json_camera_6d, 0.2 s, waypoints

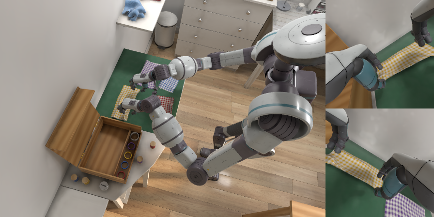R -165 -133 1507, -21 46 87, -94 -34 -5, 35, tips 21 30 153, 30 86 154, 5 85 155. L -213 17 1412, -21 44 87, 94 33 6, 35, tips 22 -30 153, 30 -85 155, 6 -86 155. Base. Camera 1328, 9 -48 -87
{"right": {"position": [-0.165, -0.133, 1.507], "rotation": [-0.270, 0.823, -0.499, -0.941, -0.336, -0.046], "gripper": 0.035, "thumb": [0.021, 0.030, 0.153], "index": [0.030, 0.086, 0.154], "middle": [0.005, 0.085, 0.155]}, "left": {"position": [-0.213, 0.017, 1.412], "rotation": [0.265, -0.833, 0.486, 0.940, 0.335, 0.061], "gripper": 0.035, "thumb": [0.022, -0.030, 0.153], "index": [0.030, -0.085, 0.155], "middle": [0.006, -0.086, 0.155]}, "base": [0.000, 0.000, 0.000]}

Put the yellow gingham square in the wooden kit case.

{"right": {"position": [-0.167, -0.134, 1.505], "rotation": [-0.270, 0.824, -0.498, -0.944, -0.328, -0.031], "gripper": 0.033, "thumb": [0.021, 0.030, 0.153], "index": [0.030, 0.086, 0.154], "middle": [0.006, 0.085, 0.155]}, "left": {"position": [-0.215, 0.016, 1.412], "rotation": [0.265, -0.834, 0.485, 0.945, 0.323, 0.040], "gripper": 0.033, "thumb": [0.021, -0.030, 0.153], "index": [0.030, -0.085, 0.154], "middle": [0.006, -0.085, 0.155]}, "base": [0.000, 0.001, 0.000]}
